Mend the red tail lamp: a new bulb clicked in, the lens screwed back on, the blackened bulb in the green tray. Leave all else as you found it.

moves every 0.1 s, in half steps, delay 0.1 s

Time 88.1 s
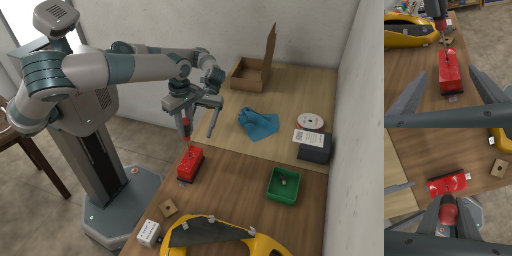C542 R479665424500600500413500451028e411569381 L487688444465550421408500540085e492673578

R497492501500618500500
R497478501498562499500
R497474501498480499500
R496476498501412498500
R496488498501366498500
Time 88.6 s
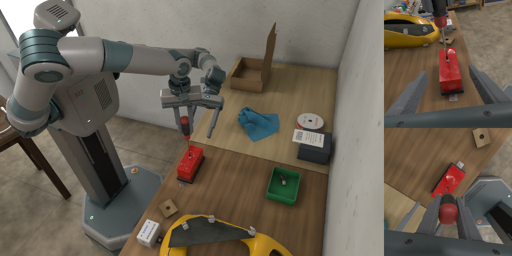C542 R479663425500600499402500481028e409565386 L487688444465550421408500540085e493673578

R497496496502344501500
R499500497500336500500
R500498500500334500500e524566447
R500498500500332500500
R498498499500332500500
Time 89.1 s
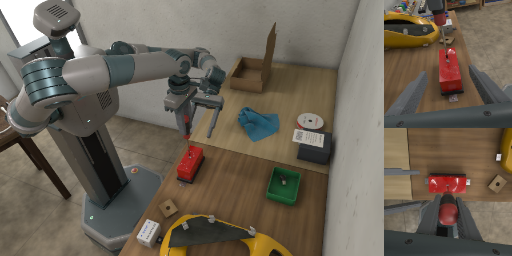C542 R479662425500600500469500405028e413576374 L487688444465550421408500540085e492673578

R498500499500332500500e522562464
R498500499502332501500
R497500501502332501500
R497500501500332500500e520558477
R497500501500332500500
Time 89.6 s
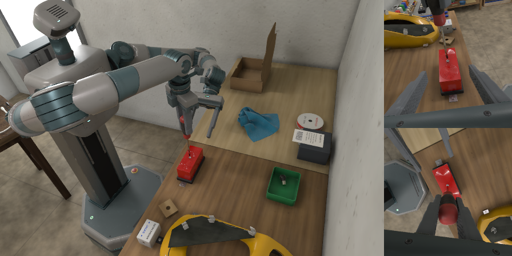C542 R480663425500600500573500431028e417588368 L487688444465550421408500540085e492673578

R497500501500332500500
R496498503500334500500e519552485
R497498501500334500500
R496498500500334500500
R496500500500336500500e516546490
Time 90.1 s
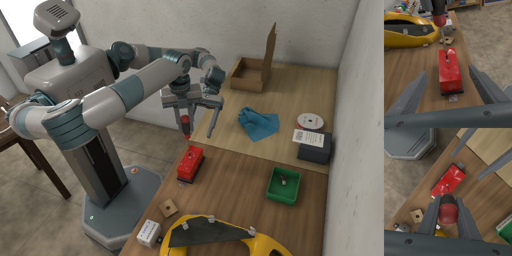C542 R480663425500600500594500535028e420597364 L487688444465550421408500540085e492673578

R496500500499338502500
R496500500500340500500
R496498500500340500500e513540495
R496498500500342500500
R496498498500374500500
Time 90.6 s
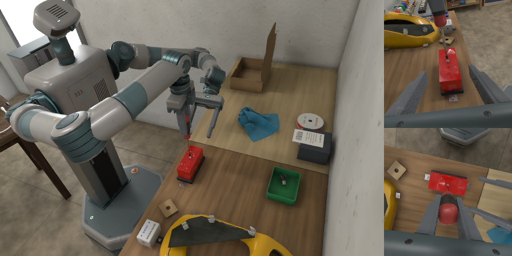C542 R479663425500600500514500599028e422605363 L487688444465550421408500540085e492673578

R496498498500420500500
hold
hold
R496498500
hold
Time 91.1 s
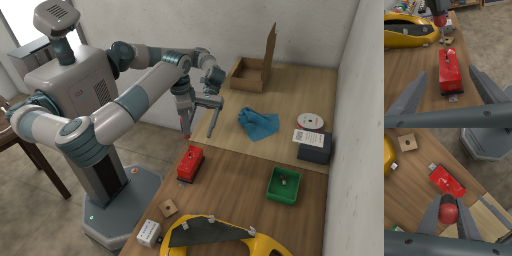C542 R479663425500600500479500598028e423608362 L487688444465550421408500540085e492673578

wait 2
R496510498
R496522498498506499500
R496522498498546499500
R496514498498592499500e496488500
R498506499500630500500e494474504
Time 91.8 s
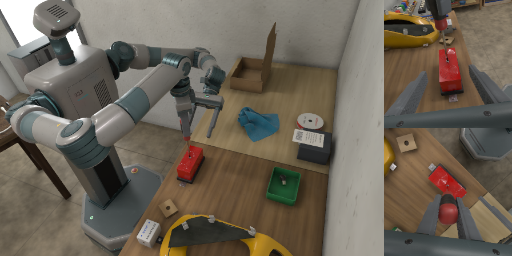C542 R479665425500600500489500599028e423608362 L487688444465550421408500540085e492673578

R498506499500650500500
R498508499500658500500
R498508499500664500500e493466510
R498508499500666500500e492464512
R499508497500668500500e491462513
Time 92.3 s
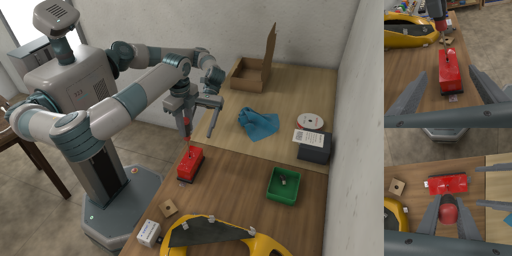C542 R479665425500600500577500563028e421601363 L487688444465550421408500540085e492673578

R499508497500668500500e491462513
R499508497500668500500e492460516
R497508496500668500500e490458515
R496508498500668500500e489458517
R496508498500668500500e488456519
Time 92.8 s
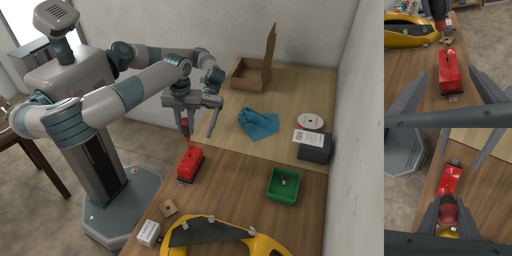C542 R480665425500600500591500458028e418592366 L487688444465550421408500540085e492673578

R496508498498668499500e488454523
R496508498498668499500e489452528
R496508498498668499500e488450530
R496508498500668500500e488450534
R496508498500668500500
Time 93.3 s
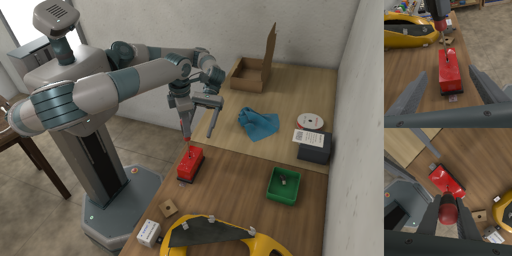C542 R479665425500600500503500400028e415582371 L487688444465550421408500540085e492673578

R496508498500668500500
R496508500498668499500
R496508500498668499500
R496506500498666499500e487442563
R496494500498628499500
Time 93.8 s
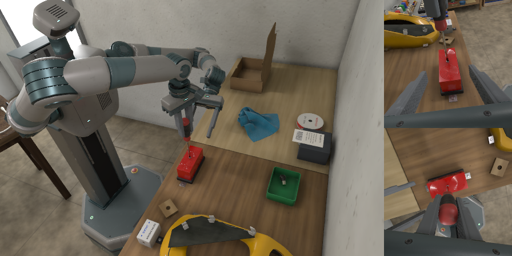C542 R479665425500600500412500453028e412571379 L487688444465550421408500540085e492673578

R496478498
R496474498498496499500
R496476498500424500500
R496486498500372500500
R499496497502346501500
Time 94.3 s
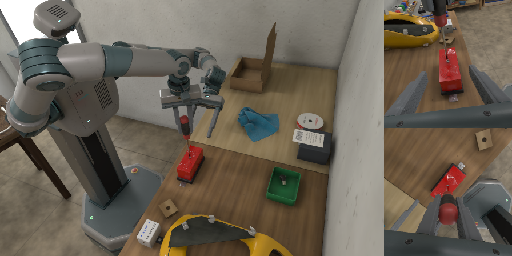C542 R479663425500600499404500472028e411569380 L487688444465550421408500540085e493673578

R501498498500338500500e523562449
R500500500500334500500
R499498502500332500500
R497498501500332500500e522562464
R498498499502332501500
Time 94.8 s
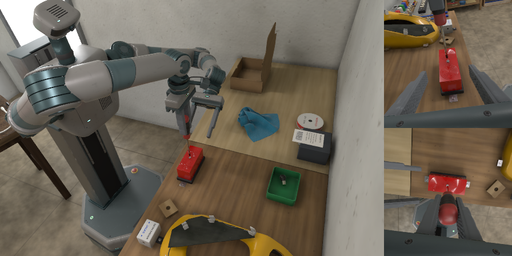C542 R479662425500600499480499402028e415581371 L487688444465550421408500540085e492673578

R498500499502332501500
R497500501502332501500e520558477
R497500501500332500500
R497500501500332500500
R496498503500332500500
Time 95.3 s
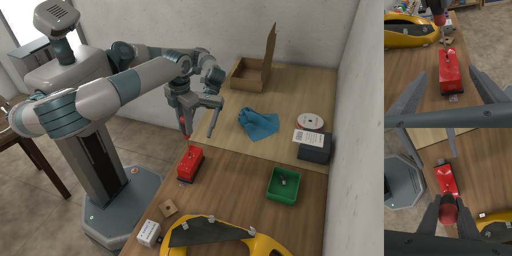C542 R479663425500600500580500439028e418592366 L487688444465550421408500540085e492673578

R497500501499332502500e519550489
R496500500500332500500
R496500500500334500500
R496498500500336500500
R496498500500340500500e514542494
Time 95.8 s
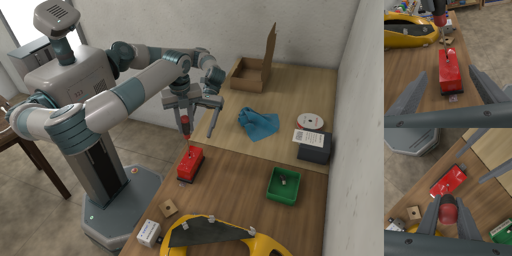C542 R479663425500600500589500545028e421601363 L487688444465550421408500540085e492673578

R496498500499340502500
R496500498499340502500
R496500500500340500500e513536497
R496500498500366500500
R496498498500410500500
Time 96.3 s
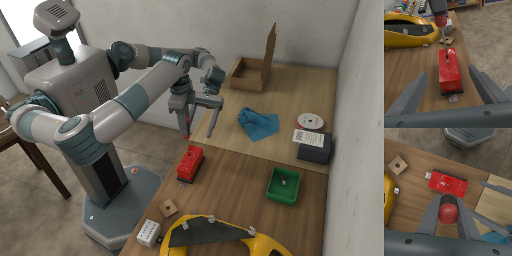C542 R479663425500600500504500600028e423608362 L487688444465550421408500540085e492673578

hold
hold
R496498500
hold
hold
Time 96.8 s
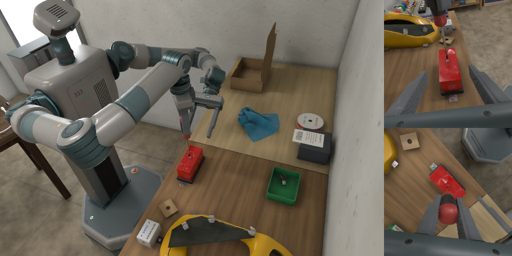C542 R479663425500600500475500597028e423609362 L487688444465550421408500540085e492673578

R496512500
R497524501501508498500e499506497
R497524501501548498500e491478500
R498514499501594498500e487460503
R498508499500632500500e489454508
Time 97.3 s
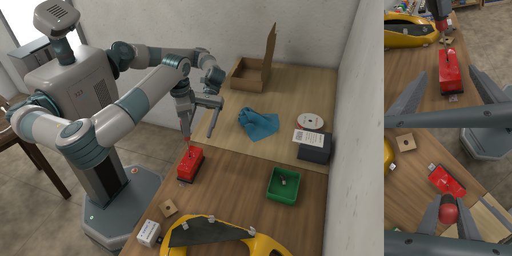C542 R479665425500600500493500600028e422607362 L487688444465550421408500540085e492673578

R498508499500650500500e491460509
R498508499500654500500e493466510
R498508499500650500500e496476509
R498508499500650500500e496484507
R498508499502654501500e496482507
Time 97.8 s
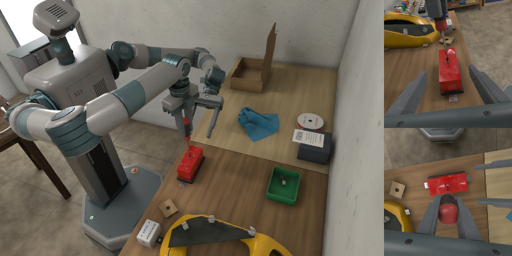C542 R479666425501600500579500561028e420599364 L487688444465550421408500540085e492673578

R499508497502660501500e495474511
R497508496502666501500
R496508498500668500500
R496508498500670500500
R496508498500668500500e489456522
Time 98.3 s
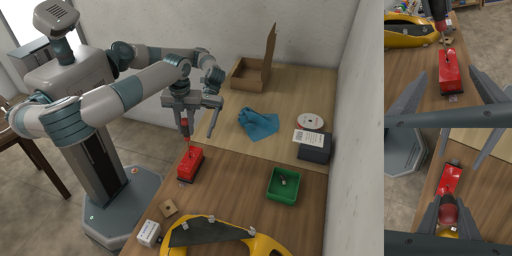C542 R479666425500600500591499458028e418592366 L487688444465550421408500540085e492673578

R496508498500670500500e488452523
R496508498500670500500e487450527
R496508500501670498500e488450530
R496508500501668498500e486448533
R496508500501668498500e486446538
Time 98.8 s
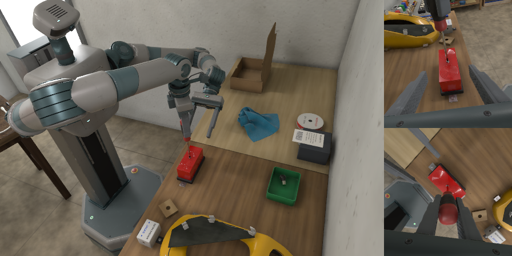C542 R479666424500600500501500400028e415582371 L487688444465550421408500540085e492673578

R496508500501668498500e488446543
R496508500500670500500e487446549
R496508500500670500500e488444556
R497508501500670500500
R497500501500648500500
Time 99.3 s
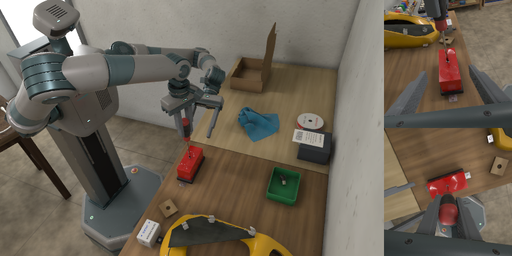C542 R479666424500600500411500455028e412570380 L487688444465550421408500540085e492673578

R496484500500600500500
R496476498501530498500
R496474498499450497500
R496482498500390500500
R496492498500354500500
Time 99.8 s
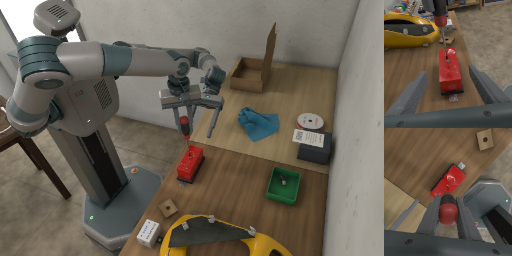C542 R479663425501600500404500470028e410567382 L487688444465550421408500540085e493673578

R498498499500340500500e524562447
R501498498500336500500
R500498500500334500500
R498498499500332500500
R498500499500332500500e520562463
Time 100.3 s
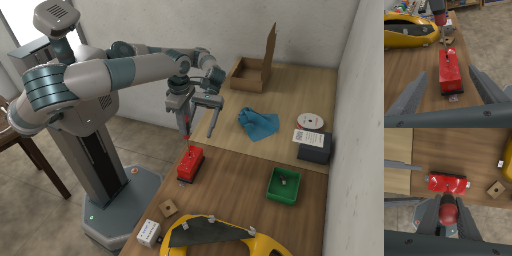C542 R479663425500600500482500402028e414579372 L487688444465550421408500540085e492673578

R498500499500332500500
R497500501500332500500
R497498501500332500500
R497500501500332500500e520556478
R497500501500332500500
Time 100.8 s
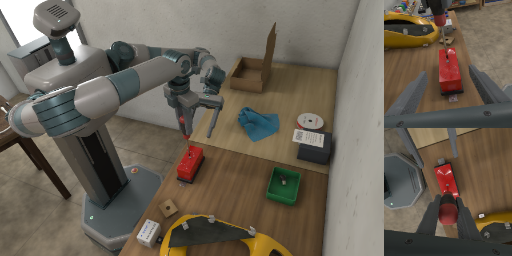C542 R479663425500600500581500441028e417590366 L487688444465550421408500540085e492673578

R497500501500336500500
R496498503500344500500e514534494
R496498500500350500500
R496498500500352500500e510528494
R496500500500348500500
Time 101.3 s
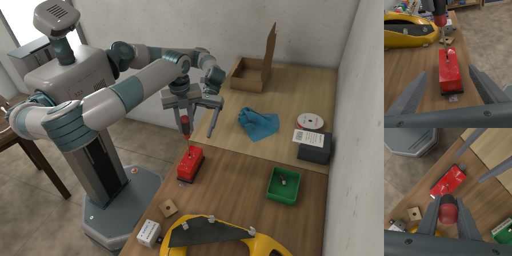C542 R479663425500600500591500541028e419597364 L487688444465550421408500540085e492673578

R496500500500344500500
R496500498498342499500e514542494
R496498498498340499500
R496498498498342499500
R494498499499374502500
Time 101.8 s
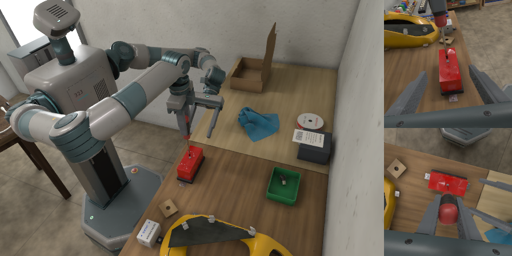C542 R479663425501600500510500599028e422605362 L487688444465550421408500540085e492673578

R496500500500420500500
R496498500500462500500
hold
hold
hold
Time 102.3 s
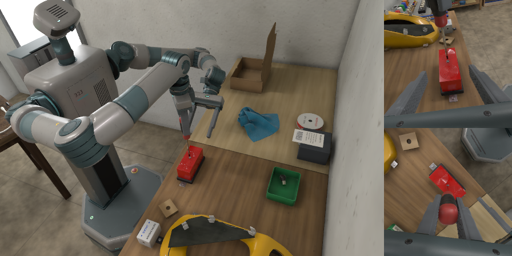C542 R479663425500600500475500597028e423608362 L487688444465550421408500540085e492673578

R498512499
R500522500500506500500
R500524500500546500500e503500504
R500514500500592500500e497482505
R498506499500632500500
R498508499500652500500
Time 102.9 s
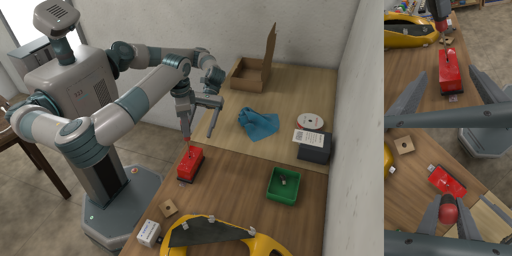C542 R479666425500600500501500600028e422606362 L487688444465550421408500540085e492673578

R498508499500658500500
R499508497500660500500
R498508499500662500500e491466509
R499508497500666500500e490462511
R499508497500668500500e489458513
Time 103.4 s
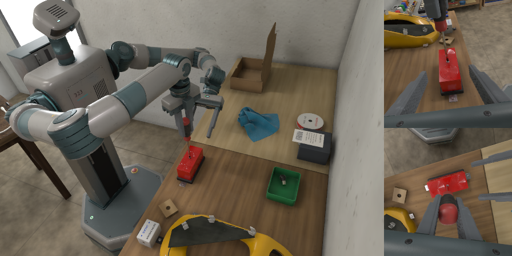C542 R479666425500600500587500549028e420599364 L487688444465550421408500540085e492673578

R498508499500670500500e490458515
R496508498500670500500e489458517
R496508498500670500500e488456519
R496508498500668500500e488456521
R496508498500668500500e488454523
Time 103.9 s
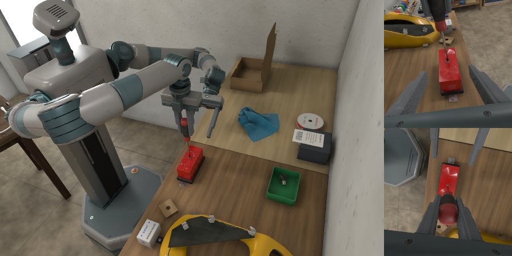C542 R479666425500600500582500443028e417590367 L487688444465550421408500540085e492673578

R496508498500670500500e489452528
R496508498500670500500e488450530
R496508500500670500500e488448534
R496508500500670500500e487446540
R496508500500670500500
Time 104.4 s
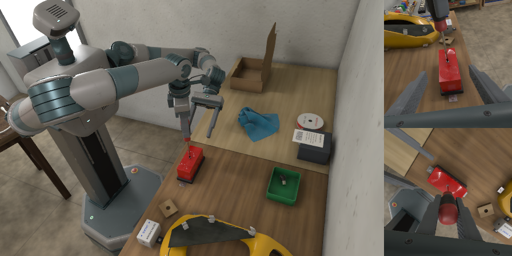C542 R479666424500600500484500401028e414579373 L487688444465550421408500540085e492673578

R496508500500670500500
R497508501500670500500
R497508501500668500500
R497496501498634499500
R497480501
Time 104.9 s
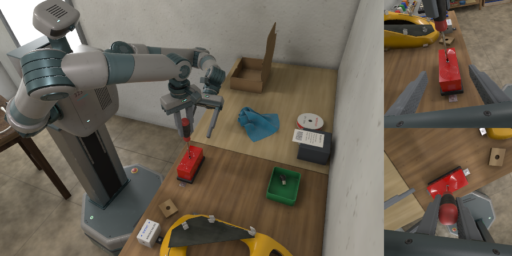C542 R479666424500600500404500471028e411568383 L487688444465550421408500540085e492673578

R498474499498506499500
R496474498500430500500
R496484498500376500500e511542454
R497494496500348500500e518556446
R499498497500338500500
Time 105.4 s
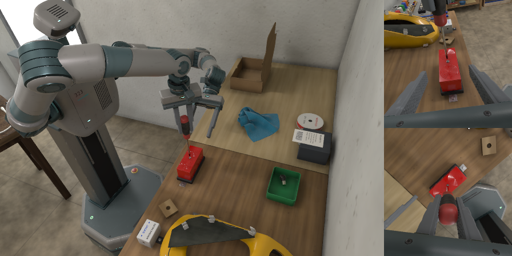C542 R479663425500600499411500455028e411570379 L487688444465550421408500540085e493673578

R501500498500334500500
R500500500502332501500e523564453
R498500499502332501500
R498500499500332500500
R497500501500332500500
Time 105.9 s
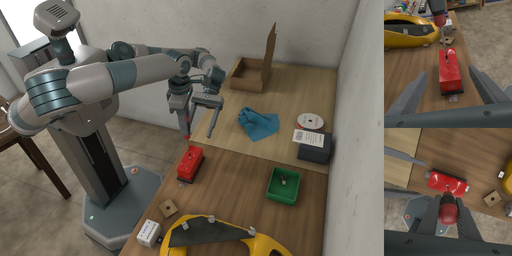C542 R479663424500600500501500400028e415582370 L487688444465550421408500540085e492673578

R499500502500332500500e520560474
R499498502500332500500
R497498501500332500500
R497498501500332500500e518552482
R496500500500332500500
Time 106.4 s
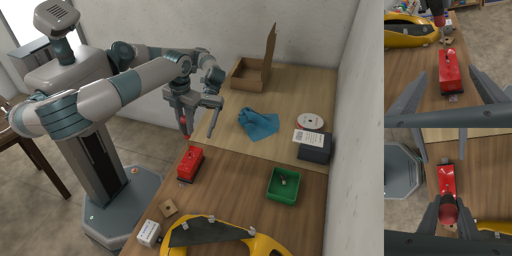C542 R480663425500600500590499457028e418593365 L487688444465550421408500540085e492673578

R496500500500332500500
R496500500500334500500e518548491
R496500500499336502500
R496498500499340502500
R496498500500340500500e513540495
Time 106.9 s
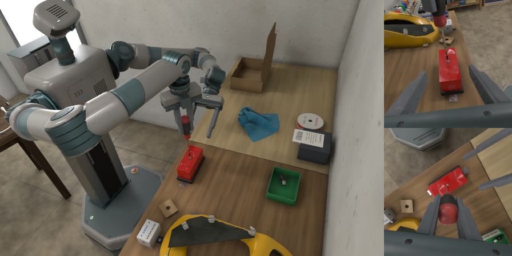C542 R479663425500600500578500562028e421602363 L487688444465550421408500540085e492673578

R496500500500340500500
R496500500500340500500
R496500500500362500500
R496498500498406499500
hold
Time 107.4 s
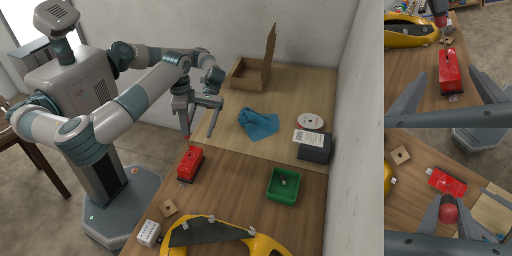C542 R479664425500600500488500599028e423609362 L487688444465550421408500540085e492673578

hold
R498498499500494500500
R498498499
hold
hold
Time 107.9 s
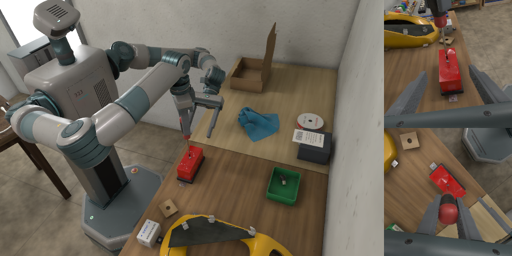C542 R479663425500600500475500597028e423609362 L487688444465550421408500540085e492673578

R496510500
R496522500501508498500e496504494
R496524500501548498500e493488496
R498514499503594499500e491474500
R498506499502632501500e491466505
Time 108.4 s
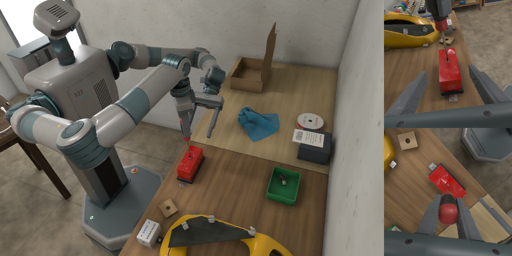C542 R479666425500600500485500599028e422607362 L487688444465550421408500540085e492673578

R498508499502650501500
R498508499502658501500
R498508499502660501500
R498508499502662501500e491466509
R498508499502666501500e490464511
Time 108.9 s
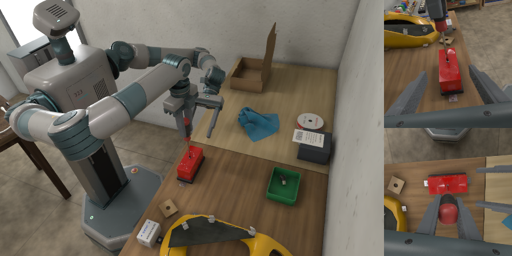C542 R479666425501600500575500567028e420600363 L487688444465550421408500540085e492673578

R498508499502668501500e488458514
R496508498502668501500e488460514
R496508498502668501500e488458516
R496508498502670501500
R496508500500670500500
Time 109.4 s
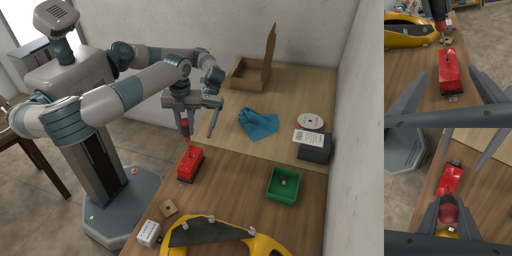C542 R479666424500600500593500463028e418591366 L487688444465550421408500540085e492673578

R496508500500670500500
R496508500500670500500e489450528
R496508500501670498500e487448531
R496508500501670498500e487446536
R496508500501670498500e487446540
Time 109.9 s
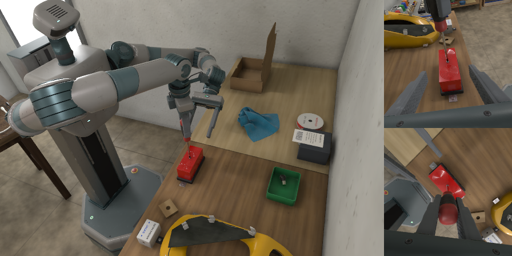C542 R479666424500600500506500400028e415581372 L487688444465550421408500540085e492673578

R497508501500670500500e488444547
R497508501500670500500e488444552
R497508501500670500500e487444558
R497508501500668500500e489446564
R496496500501634498500e487454554
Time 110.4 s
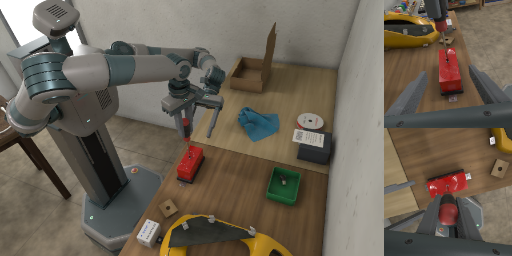C542 R479666425500600500413500451028e411569382 L487688444465550421408500540085e492673578

R496480500
R496474498500506500500
R498474499500436500500
R496486498500384500500
R497496496500358500500
